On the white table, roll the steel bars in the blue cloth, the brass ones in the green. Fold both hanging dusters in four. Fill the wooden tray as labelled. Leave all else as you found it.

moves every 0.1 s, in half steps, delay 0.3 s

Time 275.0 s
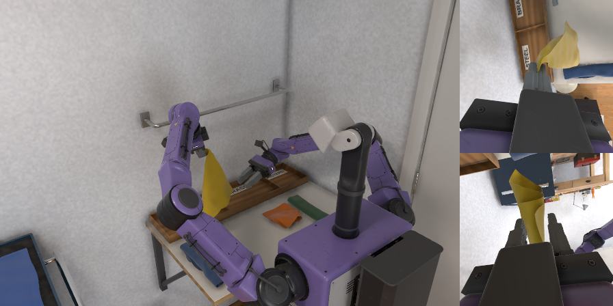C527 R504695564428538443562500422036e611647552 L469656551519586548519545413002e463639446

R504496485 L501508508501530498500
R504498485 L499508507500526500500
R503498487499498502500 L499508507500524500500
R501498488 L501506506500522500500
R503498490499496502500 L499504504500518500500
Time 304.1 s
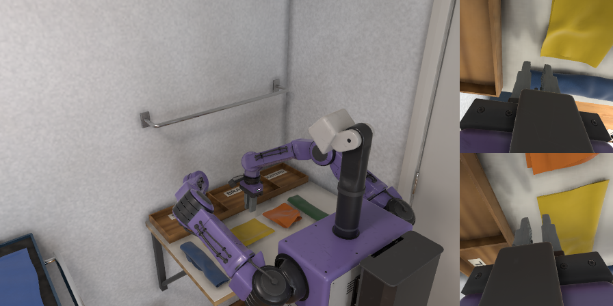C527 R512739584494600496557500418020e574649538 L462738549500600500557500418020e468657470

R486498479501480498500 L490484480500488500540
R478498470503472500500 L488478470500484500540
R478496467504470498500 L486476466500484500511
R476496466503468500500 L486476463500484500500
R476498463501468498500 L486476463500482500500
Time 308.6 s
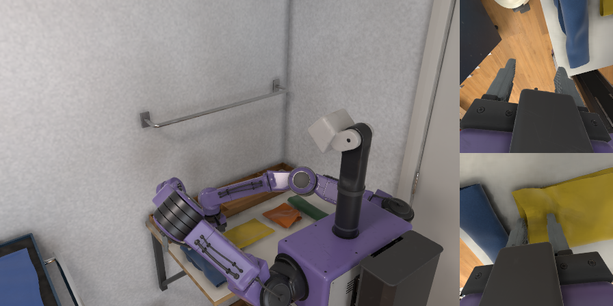C527 R476750540503600501582497557034e554671526 L449717500501600500600499508064e466629425

hold
hold
hold
R502508501501500498497
R504508501
R506508502501500498497
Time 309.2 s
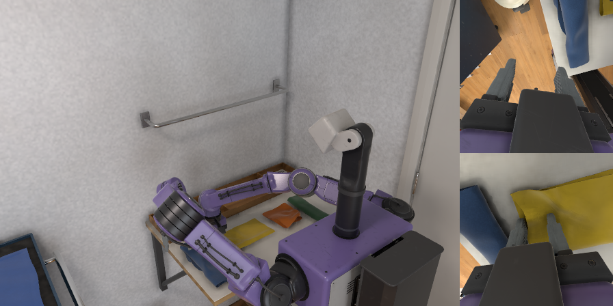C527 R476751540502600501582498557034e554672526 L449717500500600500600500508064e466629425

R508508503e503504510
R506508505500500497497
R506508505
R506508505502500497497
R506508505
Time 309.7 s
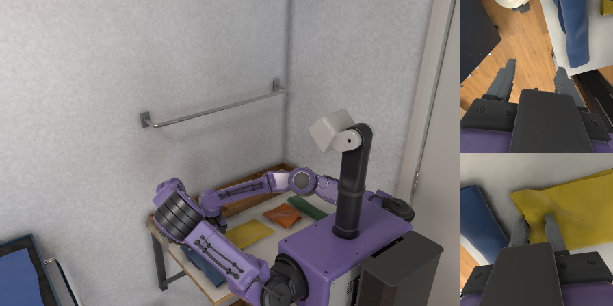C527 R476751540502600502582497557026e554672527 L449717500501600500600499508064e466629425

R506508505502498497497
R506508505
R506508505500500497497
R508508503
R508508503500500497497
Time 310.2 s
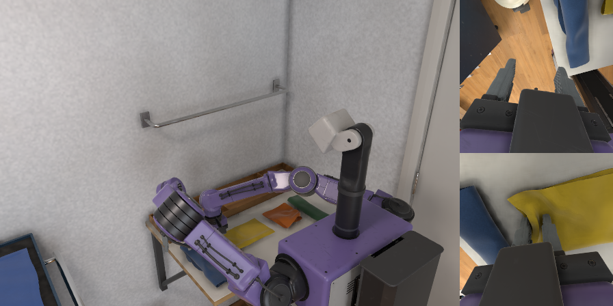C527 R477751541503600502582496557021e555672527 L449717500501600500600499508064e466629425

R508508503502500497500
R506508505502500497497
R506508505
R505508504500500497497
hold
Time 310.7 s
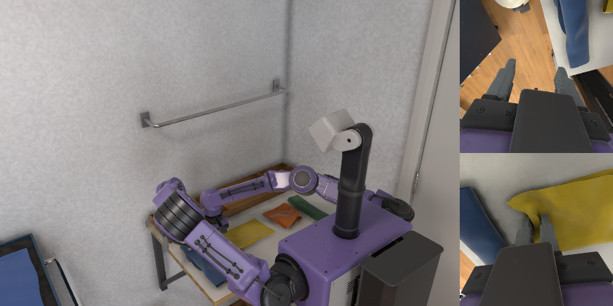C527 R478751542503600502582496557014e555671527 L449717500501600500600500508064e466629425

hold
R504508501501498498500
hold
hold
hold
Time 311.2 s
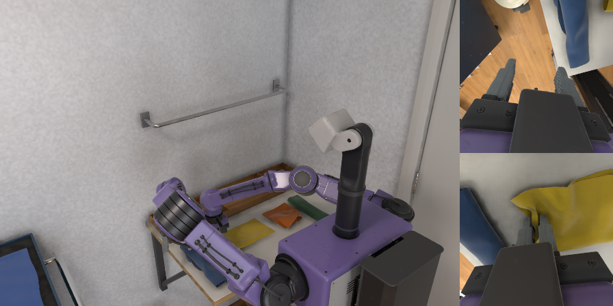C527 R478751542504600502582495557012e555671527 L449717500501600500600500508064e466629425

R502508501501500498497
hold
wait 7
R502508501498500499494
R503508502500500497494
R503508502500500497495
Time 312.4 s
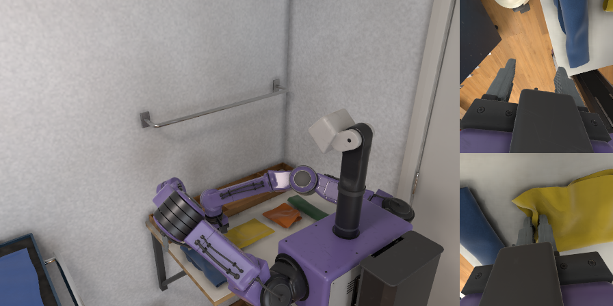C527 R478751542504600503582495557011e555671527 L449717500500600500600500508064e466629425

R504508501501500498495
R504508501501500498495
hold
R503508502
hold
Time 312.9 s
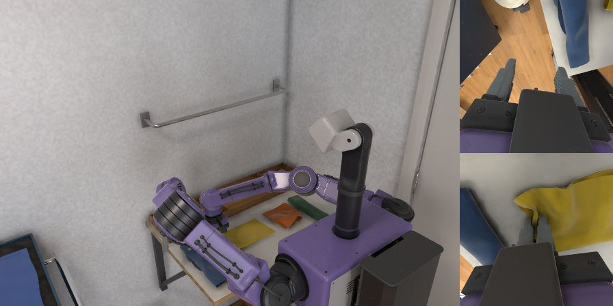C527 R479751542505600503582494557009e555671527 L449717500501600500600499508064e466629425

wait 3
R502506501
hold
R502504501
R502502501
hold
R502500501499500502500
R501498498
hold
R500496500
hold
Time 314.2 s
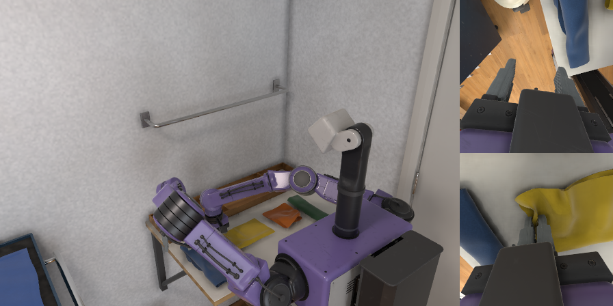C527 R479751542505600503582494557008e555671527 L449717500501600500600499508064e466629425

hold
R502498501
hold
hold
hold
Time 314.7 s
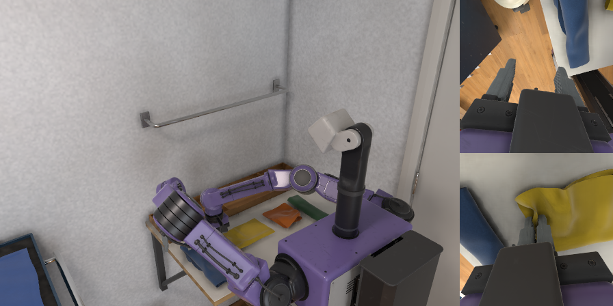C527 R479750542505600503582495557008e555670527 L449717500501600500600499508064e466629425

R500496500499500502500
R502492501
R502486501
R504484501499500502500
R504484501
R504482501498500503500
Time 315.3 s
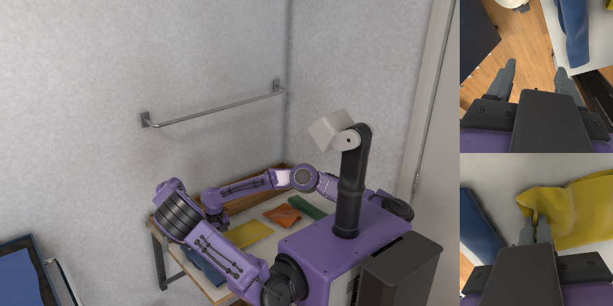C527 R479749543504600502582495557008e556669528 L449717500501600500600499508064e466629425

R504482501
R504482501498500503500
R503486500
R503488500499500502500
hold
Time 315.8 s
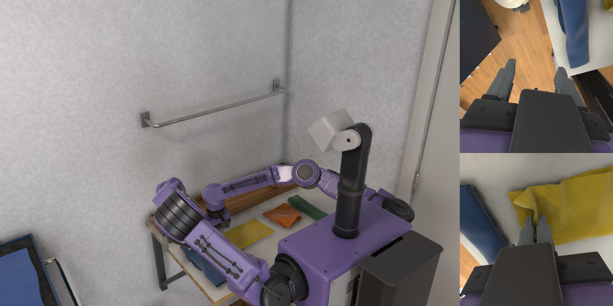C527 R480746543503600501582497557008e558666529 L449717500501600500600499508064e466629425

hold
hold
R497504498501500498500
R492508497504500495500
R491512493506500492500
R491514493506500492500
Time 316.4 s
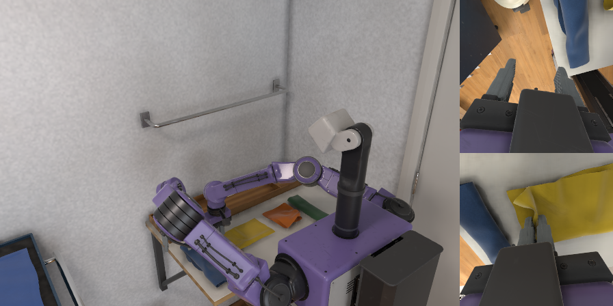C527 R480744543502600501582498557008e558664530 L449717500501600500600499508064e466629425

R491514493506500492500
R492514494506500492500e481536482
hold
R496506499
hold
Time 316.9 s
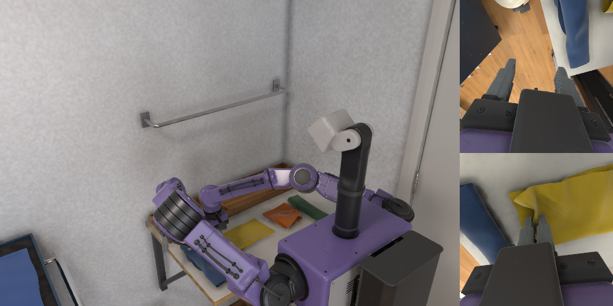C527 R478747541508600504582491557008e554670525 L449717500501600500600499508064e466629425

hold
hold
R498498499500500500540
R497498498500500500540
R495498496500500500538e497508498
R494498495e500512500
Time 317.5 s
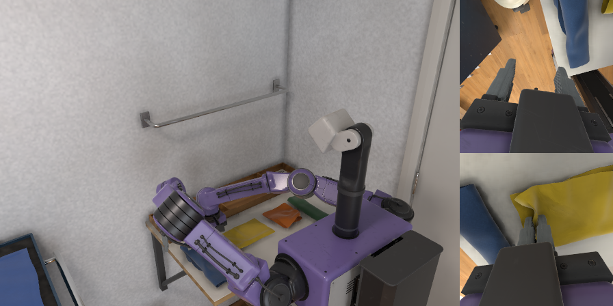C527 R478748541509599506581490557012e553672525 L449717500501600500600499508064e466629425

R495498496
R497494498
R497484498498500503500
R498470496495500506500
R501464498494500508500
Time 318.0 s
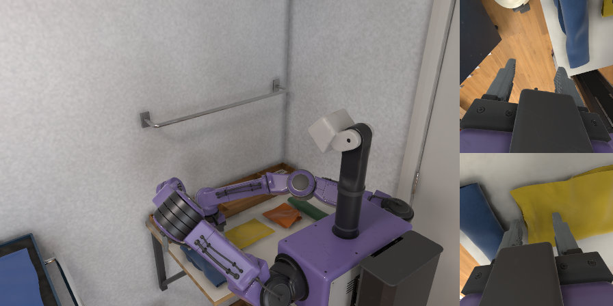C527 R477747541509599506581490557050e553674524 L449717500501600500600499508064e466629425

R509466502494500508500
R531474519494500508500
R555484533494500508500
R574492545495500506500
R578496546495500506500
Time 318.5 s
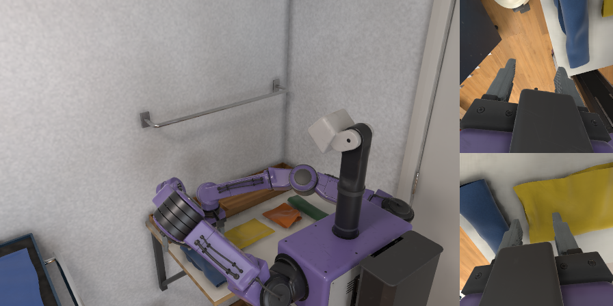C527 R477742540504600503582495557050e556667528 L449717500501600500600499508064e466629425

R569502542
R558506536
R548512530
R540514526
R536518523
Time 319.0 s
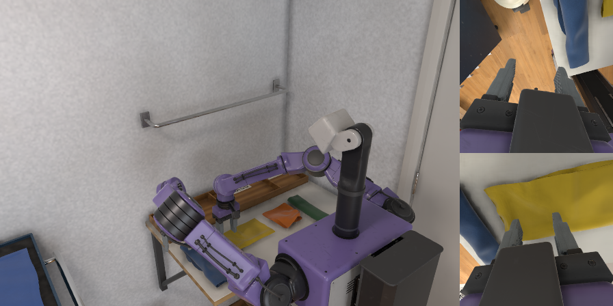C527 R491741549500600500582501557050e570657540 L449717500501600500600499508064e466629425

R531518519
R520512513
hold
hold
hold
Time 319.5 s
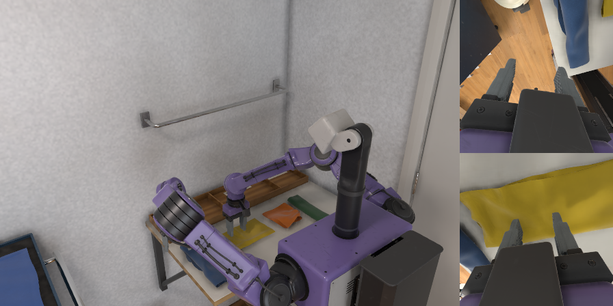C527 R499744554500600499582501558050e575656543 L449717500501600500600499508064e466629425

R503508500500500500496
R504518501
R506526502e501514508
R506526502e501516508
R504518501
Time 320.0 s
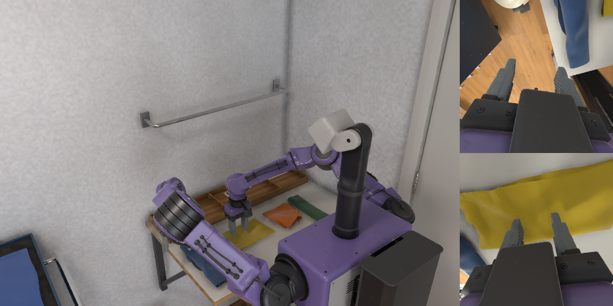C527 R499745555500600499582500557046e575656544 L449717500501600500600499508064e466629425

hold
R500502500
hold
hold
R500504500
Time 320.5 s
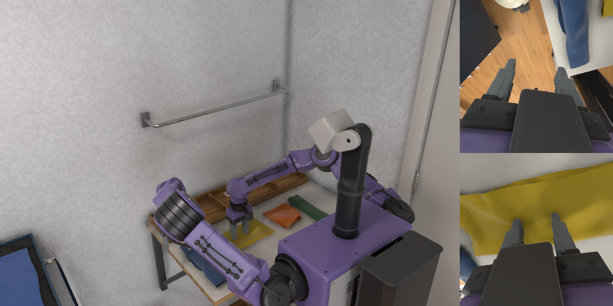C527 R500749555500600499582500557046e576658545 L449717500501600500600499508064e466629425

R500508500
R500512500
R500512500
R500514500
R501512498
hold
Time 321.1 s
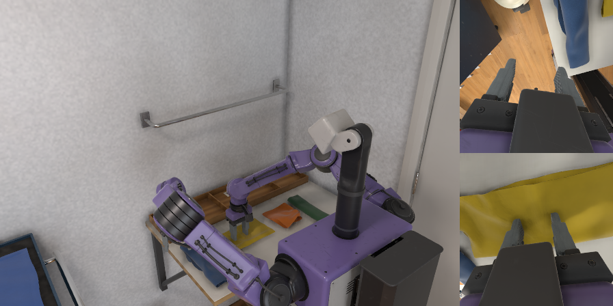C527 R500750555500600499582500557046e575659545 L449717500501600500600499508064e466629425

R501506498
hold
hold
R500506500500500500497
R500506500500500500496
hold
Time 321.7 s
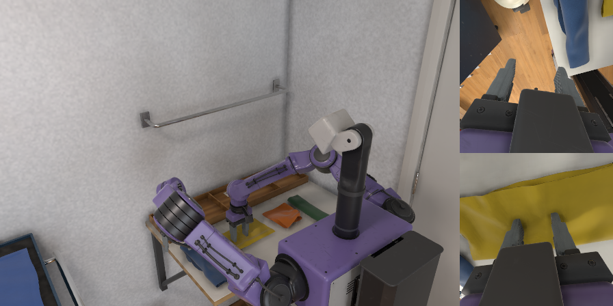C527 R500751555500600500582500557046e575659545 L449717500501600500600500508064e466629425

R502506501498500499497
hold
R503506500500500500497
R501506498500500500500
R501506498500500500497
